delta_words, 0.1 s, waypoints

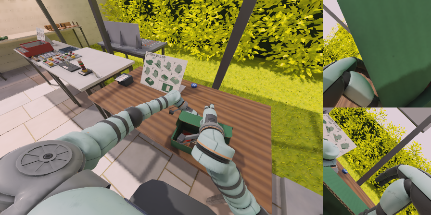R 162 348 267, 21 84 51, 32 -55 78, 66, tips 12 0 105, 18 79 106, 4 79 105. L 182 561 401, 25 95 -19, -85 31 43, 50, tips 13 -8 104, 17 -71 105, 3 -70 105. Base. Head 26 42. Camera 621, -2 72 69, 100 3 0

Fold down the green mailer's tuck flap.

R right 1 down 1 away 1 tipaway 0 open 1t500500500i500500500m500500500 L right 0t499500500i500500500m500500500 B500499500 E497500
